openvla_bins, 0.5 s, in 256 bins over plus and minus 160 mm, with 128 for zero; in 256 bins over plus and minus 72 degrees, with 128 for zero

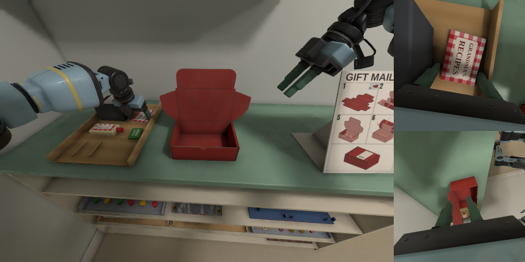R 251 -118 379, -50 65 57, -4 64 -77, 34. L -263 -63 623, 6 52 85, 98 11 -14, 88. Base. Camera 380, 0 -76 -65

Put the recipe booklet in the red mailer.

128 128 128 128 128 128 78 128 128 129 127 128 128 189 128 128 128
